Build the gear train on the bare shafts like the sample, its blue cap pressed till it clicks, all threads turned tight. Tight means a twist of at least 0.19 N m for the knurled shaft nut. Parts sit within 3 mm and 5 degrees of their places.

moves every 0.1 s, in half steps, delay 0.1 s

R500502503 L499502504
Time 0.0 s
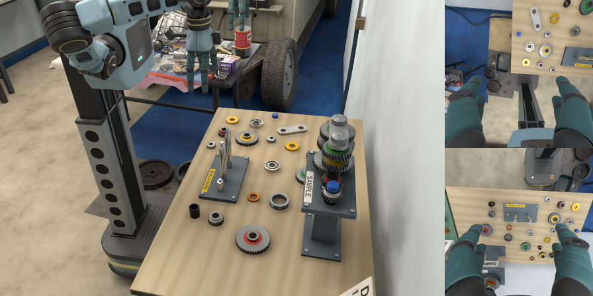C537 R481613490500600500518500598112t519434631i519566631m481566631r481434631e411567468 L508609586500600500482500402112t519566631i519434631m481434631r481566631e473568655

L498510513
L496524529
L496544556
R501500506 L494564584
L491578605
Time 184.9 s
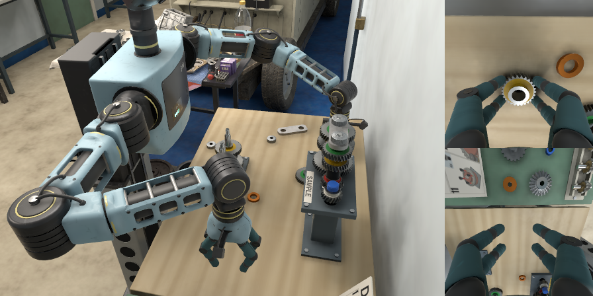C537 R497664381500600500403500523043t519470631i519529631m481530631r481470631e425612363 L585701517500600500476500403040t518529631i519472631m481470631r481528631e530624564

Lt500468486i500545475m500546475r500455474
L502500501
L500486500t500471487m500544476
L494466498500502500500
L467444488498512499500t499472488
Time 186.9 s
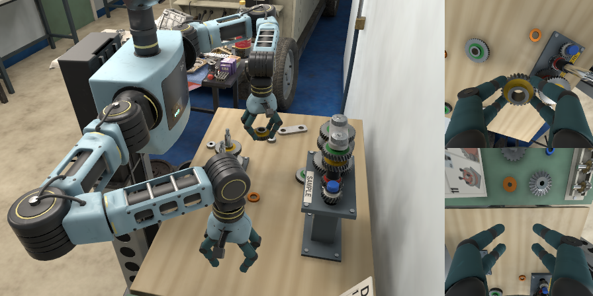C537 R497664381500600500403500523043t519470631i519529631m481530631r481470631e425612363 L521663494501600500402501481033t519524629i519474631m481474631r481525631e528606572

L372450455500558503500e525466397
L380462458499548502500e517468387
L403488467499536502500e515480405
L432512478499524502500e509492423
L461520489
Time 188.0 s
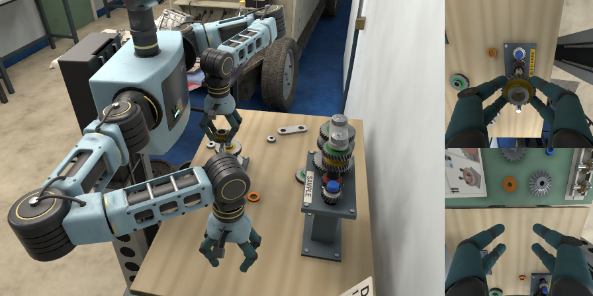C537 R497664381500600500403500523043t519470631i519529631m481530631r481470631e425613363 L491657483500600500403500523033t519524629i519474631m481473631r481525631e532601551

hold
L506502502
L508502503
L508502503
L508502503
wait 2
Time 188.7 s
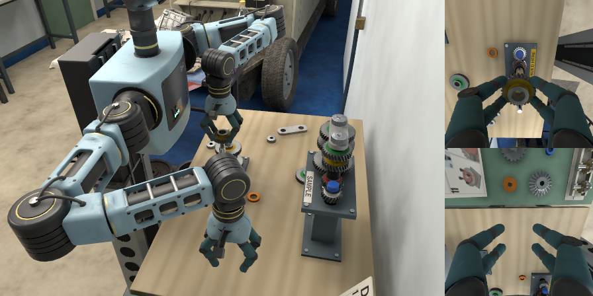C537 R497664381500600500403500523043t519470631i519529631m481530631r481470631e425613363 L492657483500600500403500523033t519524629i519474631m481473631r481525631e532601551

hold
L499510502
L496520499
L496530499i501544474m501544475r501457475
L499536502
L502540501
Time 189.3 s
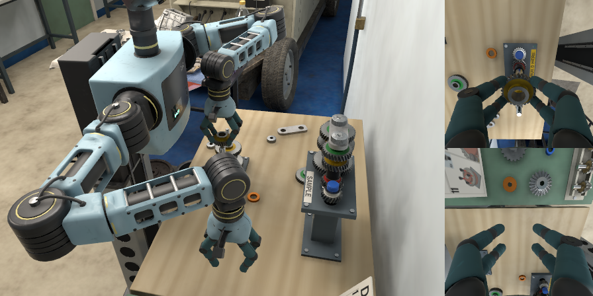C537 R497664381500600500403500523043t519470631i519529631m481530631r481470631e425613363 L491659483500600500403500523033t519524629i519474631m481474631r481525631e533602550

L503544502
L503554502
L503564502
L503572502
L503576502
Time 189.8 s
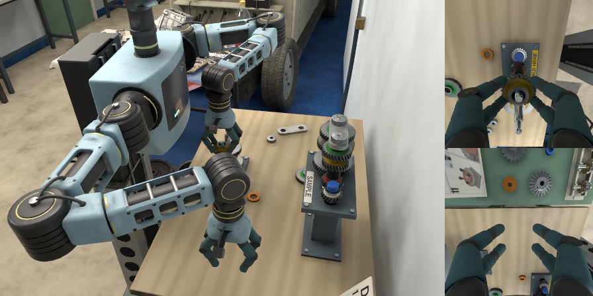C537 R497664381500600500403500523043t519470631i519529631m481530631r481470631e425613363 L491669483500600500403500523033t519524629i519474631m481474630r481525631e533606549

L502566504i501544475m501544476r501457476
L502550504i501544474m501544475r501457475
L502530504i501544474m501544475r501457475
L503514502i501544474m501544475r501457475
Li501543475m501544475r501457475
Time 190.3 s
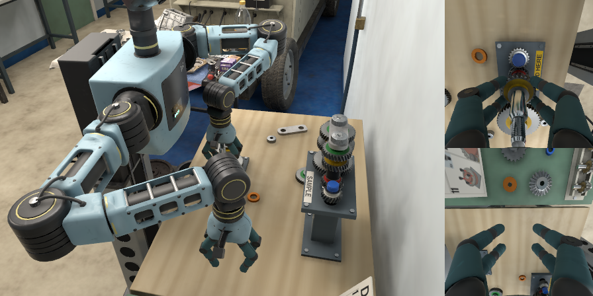C537 R497664381500600500403500523043t519470631i519529631m481530631r481470631e425613363 L491680483500600500403500523033t519524629i519474630m481474630r481525631e533612548

Li501543475m501544475r501457475
Li501543475m501544475r501457475
Li501543475m501544475r501457475
Lt500486495i501524491m501525491r501476491
L503506502t500499500i500499500m500499500r500499500
L503502502t500502500i500498500m500498500r500502500
L503498502t500504500i500496500m500496500r500504500
L503484502t500507500i500494500m500494500r500507500
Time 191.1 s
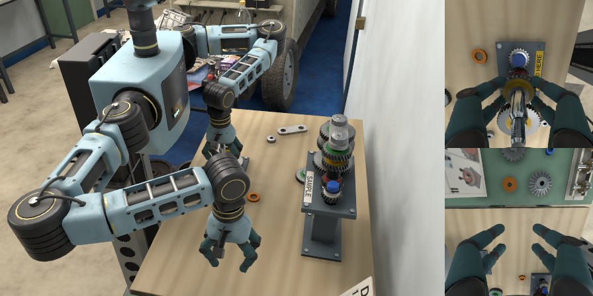C537 R497664381500600500403500523043t519470631i519529631m481530631r481470631e425613363 L491680483501600499403501523037t519525630i519472631m481471630r481527631e533612548

L503464502t499508501i500494500m500494500r500507500
L503434502m500496500
L503404502i500498500r500502500
L502392504t500501501m500500501
L500400503
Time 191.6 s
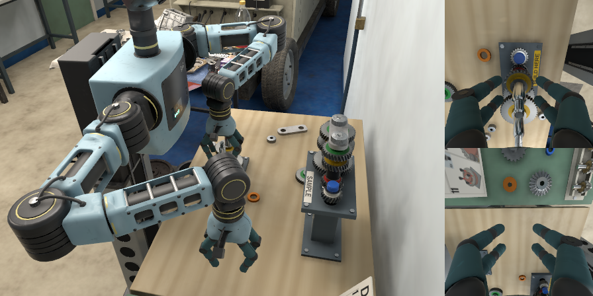C537 R497664381500600500403500523043t519470631i519529631m481530631r481470631e425613363 L491672483500600499403501523052t518534631i519466631m481466630r481534631e533608549

L500426503
L503458502
L503482502
hold
hold
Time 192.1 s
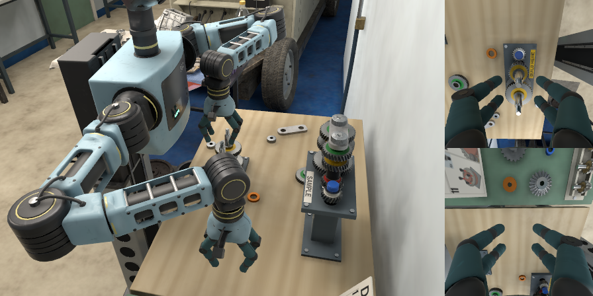C537 R497664381500600500403500523043t519470631i519529631m481530631r481470631e425613363 L491658483500600499403500523052t519535631i519466631m481466631r481534631e533602550

hold
Li500500501
Lt500504501i500495502m500495501r500505502
Lt500515502i500485503m500485502r500515503
Lt500524501i500475501m500475501r500525502
Lt500525499i500473499m500473499r500527499
Lt500519498i500480498m500480498
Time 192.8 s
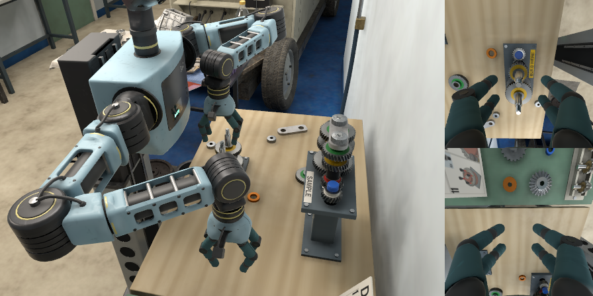C537 R497664381500600500403500523043t519470631i519529631m481530631r481470631e425613363 L491657483500600500403500523077t519547633i519454633m481454633r481546633e533602550

Lt500510498
hold
Li500498499m500498499
L505498504t500494500i500505500m500505500r500495500
L512482504t500488500i500511500m500511500r500489500
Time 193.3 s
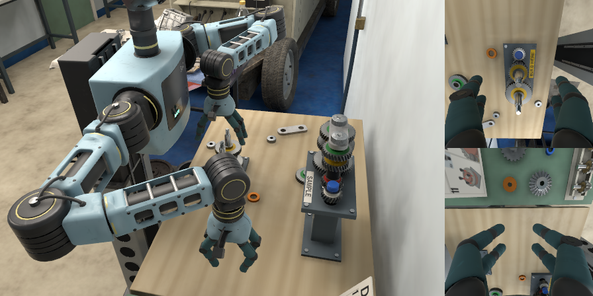C537 R497664381500600500403500523043t519470631i519529631m481530631r481470631e425613363 L491657483500600500403500523112t519566631i519434631m481435631r481565631e533602550

L524466505500496500500t500488500i500511500m500511500r500489500
L556468508500492500500t500489499i500510499m500510499r500490499
L587484513500486500500t500489499i500510499m500510499r500490499
L616512517502482501500t500488495i500511499m500510499r500489499e495508548
L631536520500476500500t500487488i500512493m500511493r500488492
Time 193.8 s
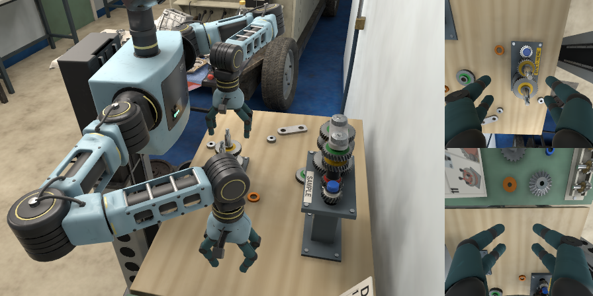C537 R497664381500600500403500523043t519470631i519529631m481530631r481470631e425613363 L500653484500600499402500519082t519548631i519450631m481450631r481550631e532601555

L638554521500472500500t500493491i500513487m500513487r500487487
L640564522500468500500t500495492i500506491m500507491r500494491
L640570522501466498500t500496495i500505492m500506492r500495492
L640572522501466498500t500497498i500503500m500503500r500497500
L640572522500464497500t500490497i500516497m500516497r500484497
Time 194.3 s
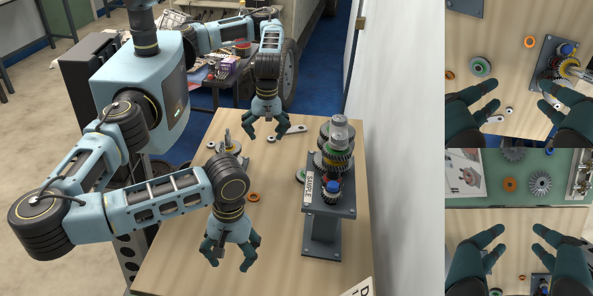C537 R497664381500600500403500523043t519470631i519529631m481530631r481470631e425612363 L523661487499600500400499501058t519536619i519462621m481463621r481537621e530607565

L638572521500464497500t500497499i500505499m500505499r500495499
L638570521500462497500t500492497i500513495m500513495r500487495
L640570522500462497500t500505500i500494498m500494498r500506498
L641570520500464497500
L641570520500466497500t500506501
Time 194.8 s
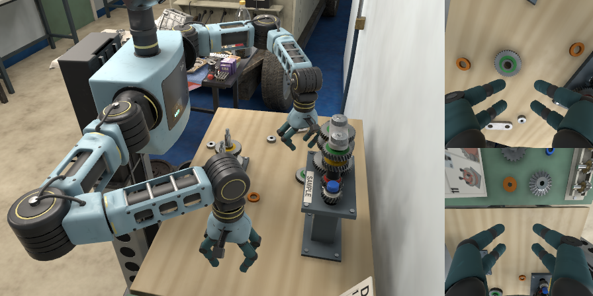C537 R497664381500600500403500523043t519470631i519529631m481530631r481470631e425612363 L550675491499600500403499477039t519529616i519474618m481474618r481526617e530613565

L639572519500468497500
L638572521500468497500
L636574519501472496500
L629574519501474496500
L604572513501482496500
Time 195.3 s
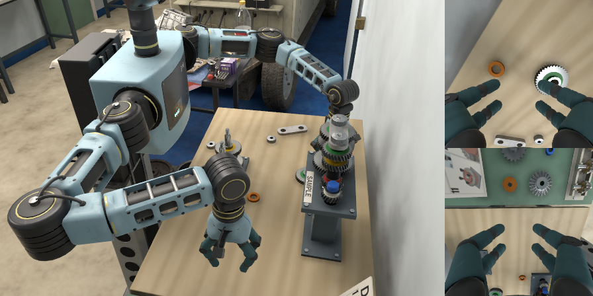C537 R497664381500600500403500523043t519470631i519529631m481530631r481470631e425612363 L580690495498600500411499454052t519534617i519466618m481466618r481534617e532620555

L573566508500488497500
L541550505
L520530502
L512514501
hold
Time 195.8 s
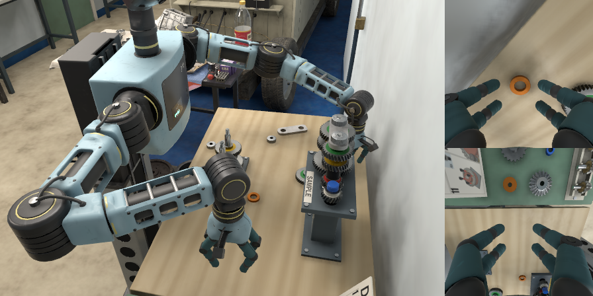C537 R497664381500600500403500523043t519470631i519529631m481530631r481470631e425613363 L591699497499600500415499448052t519534617i519466618m481466618r481534617e532626541

hold
hold
hold
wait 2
L500522500t500494495i500506495m500506495r500494495
L497540498501498498500
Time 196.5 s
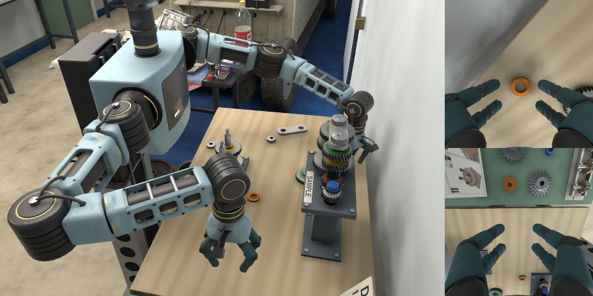C537 R497664381500600500403500523043t519470631i519529631m481530631r481470631e425612363 L591700496500600500415500448052t519534617i519466618m481466618r481534617e532627540

L497548498t500494495i500506495m500506495r500494495
L498542499t500497497i500504496m500504496r500496496
L502530501500500500500t500497497i500503497
Lm500502497r500497497
Lt500497499i500503498m500502498r500497498
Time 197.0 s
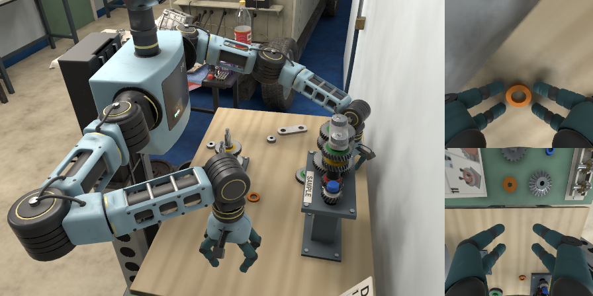C537 R497664381500600500403500523043t519470631i519529631m481530631r481470631e425612363 L590707496500600500415500447036t519526610i519473611m481473611r481526611e531630538

Lt500496499i500503498m500503498r500497498
Lt500495500i500503499m500504499r500496500
Lt500495500i500504500m500504500r500495500
Lt500495500i500505500m500505500r500495500
Lt500495500i500505500m500505500r500495500
